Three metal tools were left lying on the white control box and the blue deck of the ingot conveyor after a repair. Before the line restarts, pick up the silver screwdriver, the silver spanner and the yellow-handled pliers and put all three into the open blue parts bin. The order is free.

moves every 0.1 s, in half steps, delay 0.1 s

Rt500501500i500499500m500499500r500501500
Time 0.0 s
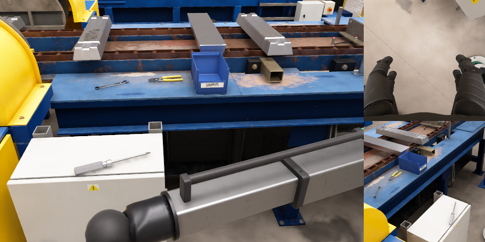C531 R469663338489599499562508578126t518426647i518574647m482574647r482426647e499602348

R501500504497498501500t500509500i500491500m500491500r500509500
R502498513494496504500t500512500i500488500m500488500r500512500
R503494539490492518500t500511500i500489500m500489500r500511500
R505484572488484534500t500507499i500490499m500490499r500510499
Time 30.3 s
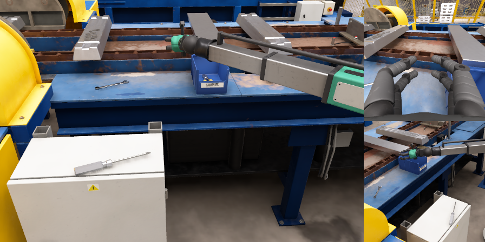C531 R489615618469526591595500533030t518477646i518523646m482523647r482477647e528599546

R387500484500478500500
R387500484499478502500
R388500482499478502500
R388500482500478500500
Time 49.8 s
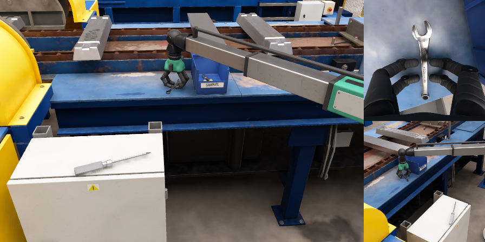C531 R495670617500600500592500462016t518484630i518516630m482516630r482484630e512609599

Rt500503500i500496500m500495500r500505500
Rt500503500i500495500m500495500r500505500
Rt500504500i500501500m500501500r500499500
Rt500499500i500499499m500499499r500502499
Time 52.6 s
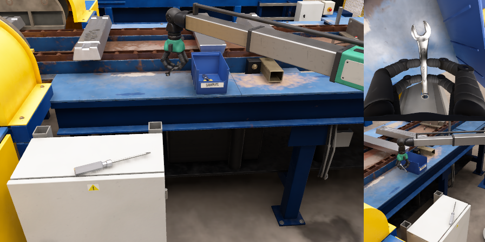C531 R494646617501600501593500462009t518487630i518512630m482511630r482488630e511585598

R499498497522496491500
R497492497529494489500
R497486497532494488500
R497482497534494488500
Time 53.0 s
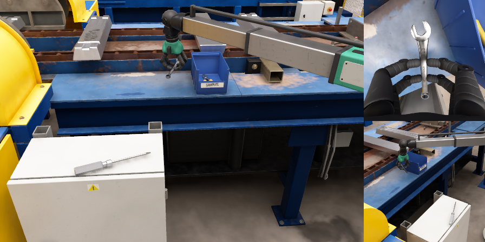C531 R494645617508597522594500466009t518487630i518511630m482511630r482488630e507585586

R498476495536492489500
R498470493536492489500
R498466495536494489500
R498462495536494489500
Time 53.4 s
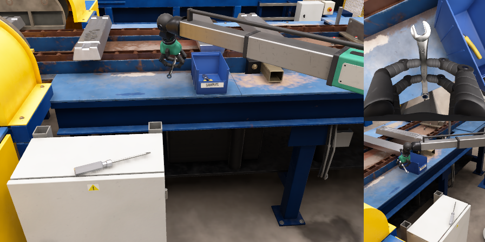C531 R494639617514587548596501471008t518487630i518511630m482511630r482488630e504585571

R499458496536494489500
R502452494536492489500
R510450497535490491500
R530448500534488493500
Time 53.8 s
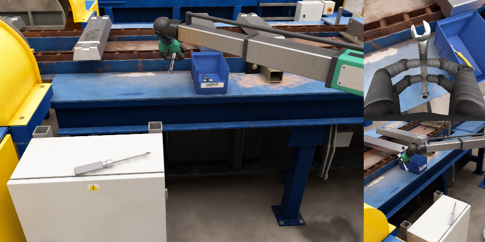C531 R495628617516570570597500477008t518487629i518511630m482511630r482488630e504585558

R550446503532484492500
R572446506532482494500
R589450512528480497500
R600460516522478497500
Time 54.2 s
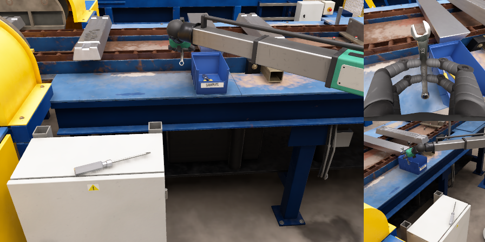C531 R510616619508551586600500491008t518487629i518511630m482511630r482488630e524585550

R604472517515478499500
R600488516506480500500
R590504516497482501500
R562526515485488499500
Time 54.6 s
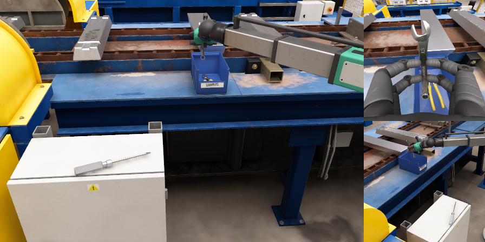C531 R531613623494546589600500506008t518487629i518511630m482511630r482488630e552585550

R538542513475494498500t500501500i500497499m500496497
R516554510469498498500
R504558506465500496500
R500558506463500496500
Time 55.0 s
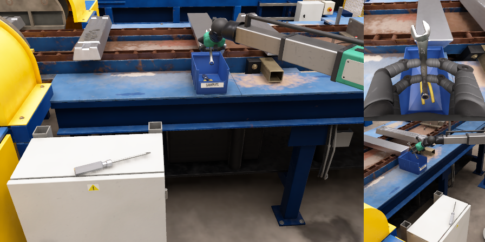C531 R536624625493564576600500509008t518487630i518511630m482511630r482488630e557585559

R500556506461500497500
R498552506461500497500
R498546506461500497500
R500542506463500498500
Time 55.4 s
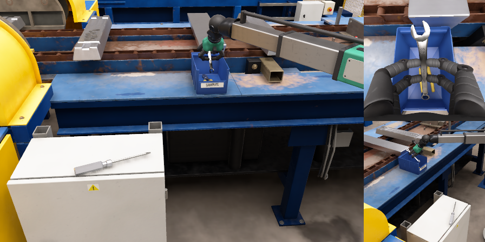C531 R536636625495584555600500509008t518487630i518511630m482511630r482488630e555585572

R500536506463500498500
R501532504463500498500
R500526506463500496500
R501522504461500495500
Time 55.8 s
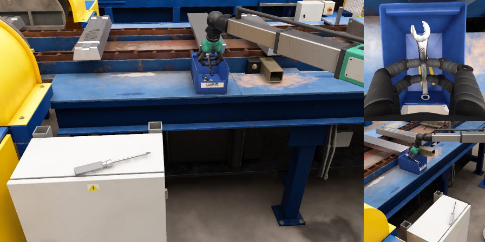C531 R536644626497596529600500509008t518487630i518511630m482511630r482488630e553585588

R499516504463500498500
R499510504467500497500
R501504503472500496500
R499502502482500498500
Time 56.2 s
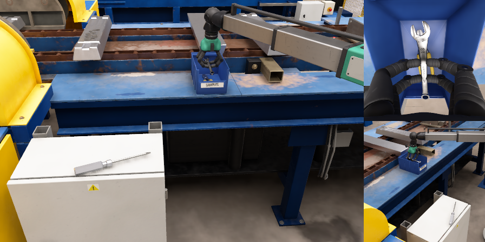C531 R536647626500600504600500509008t518487630i518511630m482511630r482488630e550585603

R500500500492500499500
hold
hold
hold
R499504502
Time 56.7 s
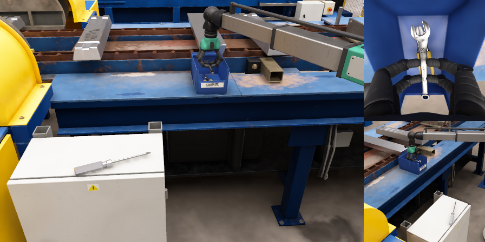C531 R536647626500600500600500509008t518487630i518511630m482511630r482488630e550585605

R500516500e501516503
R500532500e501532503
R500546500e501540503
R500554500e501544503
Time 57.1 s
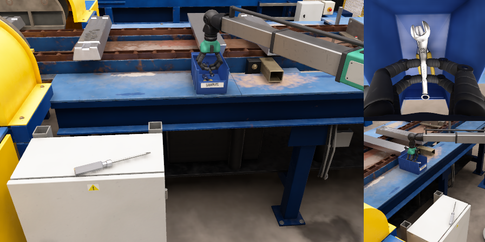C531 R536653626500600501600500509008t518487630i518511630m482511630r482488630e550591605

R500556500e501544503
R500554500e499542502
R500544500e499542502
R500528500e499528502
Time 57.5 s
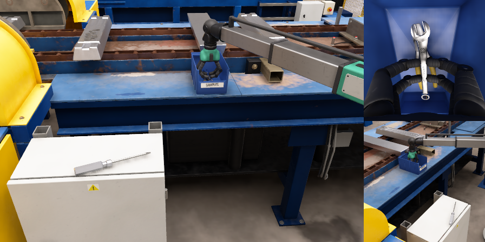C531 R536663626500600501600500509008t518487630i518511630m482511630r482488630e550601605

hold
hold
hold
hold
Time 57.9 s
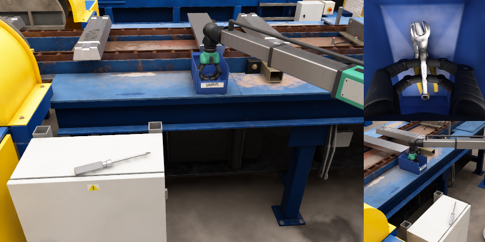C531 R536664626500600501600500509008t518487630i518511630m482511630r482488630e550602605

Ri500498499m500497499r500504498
Rt500501500i500499500m500499500r500501500
Rt500499500i500501500m500501500r500499500
Rt500497500i500503500m500503500r500497500
Rt500496500i500504500m500504500r500496500
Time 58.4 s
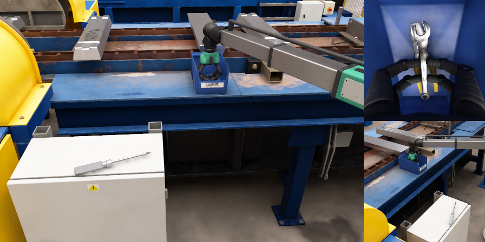C531 R536664626500600501600500509010t518486630i518512630m482512630r482487630e550602605

Rt500496500i500506500m500505500r500495500
Rt500498500m500504500
Rm500503500
hold
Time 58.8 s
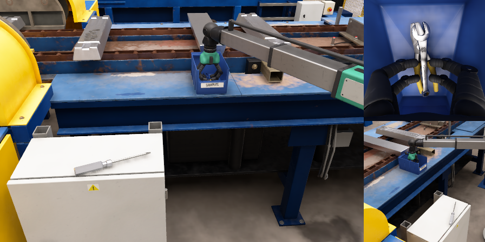C531 R536664626500600501600500509020t518482630i518517630m482517630r482482631e550602605

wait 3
R500500500502500501500
R500500500506500500500
R501498498518500502500
R499494496530500504500
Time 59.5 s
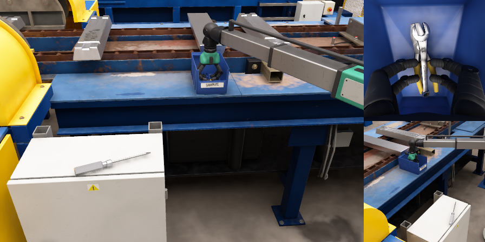C531 R536664626500600505600500509020t518482630i518518630m482518630r482482631e551602601

R500486494539500503500
R500478494546500503500
R502468494547500504500
R500460494549500504500
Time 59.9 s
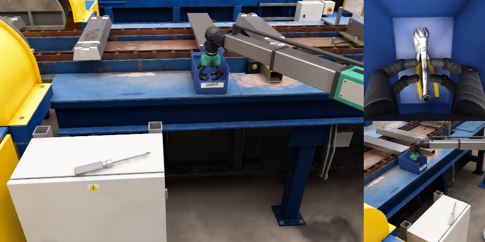C531 R536660626497594535600500509020t518482630i518518630m482518630r482482631e554602582

R500452494549500504500
R501444492549500504500
R501436492549500504500
R501430492549500504500
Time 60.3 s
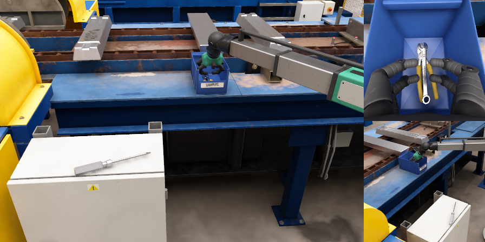C531 R536648625494574566600500509020t518482630i518518630m482518630r482482631e556602563

R500426489547500504500
R497424484545498505500
R488434468537490504500
R475450449528482504500
